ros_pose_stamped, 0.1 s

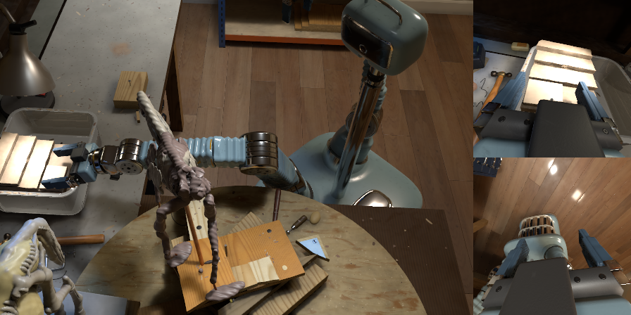R 425 -202 917, 0 0 -100, 0 -100 0, 94. L 396 749 898, 68 68 -29, 71 -71 0, 94. Camera -478 920 1933, 44 -42 -79, -67 -74 2
right_pose: {position: {x: 0.4246, y: -0.2020, z: 0.9170}, orientation: {x: 1.000, y: 0.000, z: -0.001, w: 0.000}}
right_gripper: {position: 0.0940}
left_pose: {position: {x: 0.3955, y: 0.7487, z: 0.8979}, orientation: {x: -0.742, y: -0.308, z: -0.551, w: 0.226}}
left_gripper: {position: 0.0940}

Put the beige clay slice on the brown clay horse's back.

right_pose: {position: {x: 0.4245, y: -0.2022, z: 0.9171}, orientation: {x: 1.000, y: 0.000, z: -0.001, w: 0.000}}
left_pose: {position: {x: 0.3991, y: 0.7535, z: 0.8879}, orientation: {x: -0.741, y: -0.307, z: -0.552, w: 0.227}}
